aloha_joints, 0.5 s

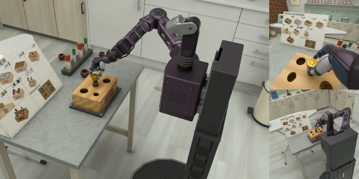R joints 114 46 -116 127 -129 43 -62, 482 -25 146, 4 59 -81, 100 -6 1, 16, tips 13 18 105, 12 55 106, 5 38 53, -8 35 47, -18 35 42. Torso joints 557. Base. Camera -91 988 996, 26 -73 -63, -93 -37 5
[1.990, 0.810, -2.025, 2.214, -2.254, 0.746, -1.081, 0.20, 0.013, 0.018, 0.105, 0.012, 0.055, 0.106, 0.005, 0.038, 0.053, -0.008, 0.035, 0.047, -0.018, 0.035, 0.042, 0.557, 0.000, 0.000, 0.000]

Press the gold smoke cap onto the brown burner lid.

[1.971, 0.810, -2.022, 2.223, -2.277, 0.752, -1.069, 0.00, 0.016, 0.049, 0.094, 0.019, 0.025, 0.092, 0.005, 0.038, 0.053, -0.009, 0.034, 0.048, -0.018, 0.035, 0.042, 0.557, 0.000, 0.000, 0.000]
